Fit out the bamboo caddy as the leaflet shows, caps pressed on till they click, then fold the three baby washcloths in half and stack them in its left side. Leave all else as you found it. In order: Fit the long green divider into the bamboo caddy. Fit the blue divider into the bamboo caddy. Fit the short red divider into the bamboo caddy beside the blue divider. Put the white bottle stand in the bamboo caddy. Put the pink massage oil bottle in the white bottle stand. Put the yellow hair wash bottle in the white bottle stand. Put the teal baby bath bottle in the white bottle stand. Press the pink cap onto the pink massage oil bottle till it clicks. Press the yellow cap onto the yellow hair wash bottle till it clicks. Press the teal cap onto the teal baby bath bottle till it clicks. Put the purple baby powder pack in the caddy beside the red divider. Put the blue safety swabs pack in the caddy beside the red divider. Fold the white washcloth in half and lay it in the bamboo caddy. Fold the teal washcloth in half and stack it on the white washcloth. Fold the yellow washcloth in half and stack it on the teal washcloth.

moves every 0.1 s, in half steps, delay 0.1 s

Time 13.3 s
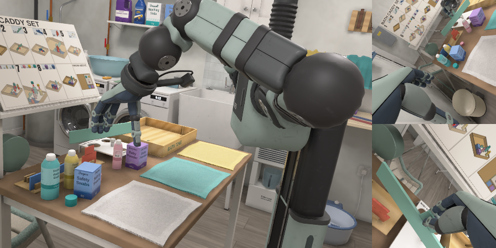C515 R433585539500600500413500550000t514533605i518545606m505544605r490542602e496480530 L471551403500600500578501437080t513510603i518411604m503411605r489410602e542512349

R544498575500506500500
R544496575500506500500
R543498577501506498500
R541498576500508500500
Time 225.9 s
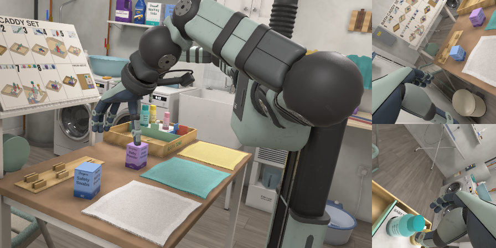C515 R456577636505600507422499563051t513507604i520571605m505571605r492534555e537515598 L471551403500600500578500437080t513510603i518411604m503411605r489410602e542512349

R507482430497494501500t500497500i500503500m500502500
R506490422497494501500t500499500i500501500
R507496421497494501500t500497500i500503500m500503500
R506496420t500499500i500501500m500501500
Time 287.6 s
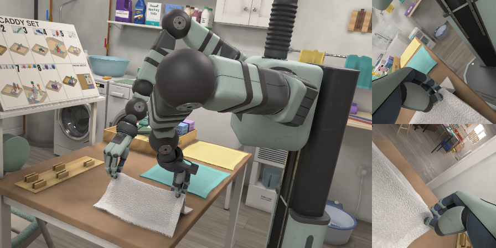C515 R459602470500600500458500409000t515536603i520549606m504547605r491536547e489492513 L505602449500600500458500409000t512463602i519451605m503451604r490456603e501517372

R503468502i495481491 L501468503e509488493
R501468503 L501468503
R498468503 L500468504
R498468508i497480490 L496468507
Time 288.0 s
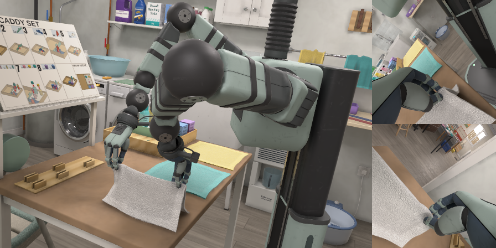C515 R459595470500600500458500409000t515536603i519550606m504547605r491536547e493487513 L504595450500600500458500409000t512463602i519451605m503451604r490456603e503513370

R495468513 L494468510
R491470515 L491470515
R487470518 L487472518
R485472521 L486474520
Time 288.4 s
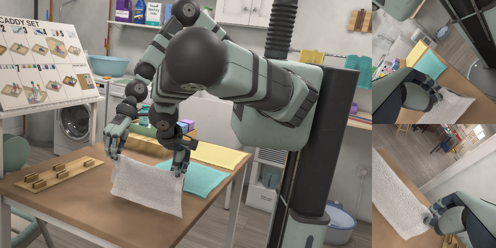C515 R457589472500600500459500409000t515536603i520549606m504547605r491536547e495482516 L502588452500600500458500409000t512463602i519451605m503451604r490456603e503509371

R485474521 L485476521
R483474520 L484476523
R483474520 L485476521
R485478521 L486476520
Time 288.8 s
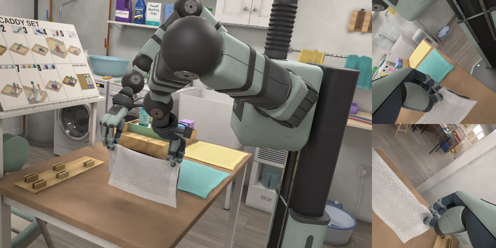C515 R453583476500600500459500409000t515536603i520549606m504547605r491536547e497479519 L499583456501600500458500409000t512463602i519451605m503451604r490456603e502505375

R489480519 L487478518
R492482514 L490484513
R492486509 L494488510
R496492507 L498492508
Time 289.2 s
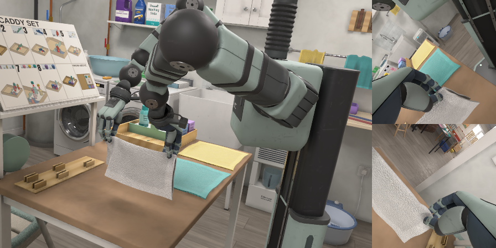C515 R451579480500600500459500409000t515536603i520549606m504547605r491536547e498477522 L496579459501600500458500409000t512463602i519451605m503451604r490456603e500502378

hold
hold
hold
hold
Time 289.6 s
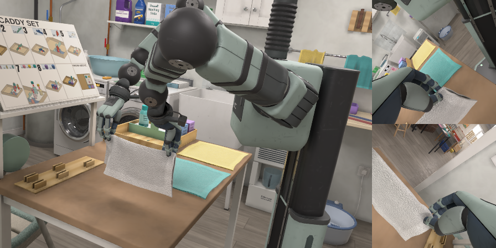C515 R450578481500600500459500409000t515536603i520549606m504547605r491536547e498477523 L495578460501600500458500409000t512463602i519451605m503451604r490456603e500502378

hold
R503500499
hold
hold
hold
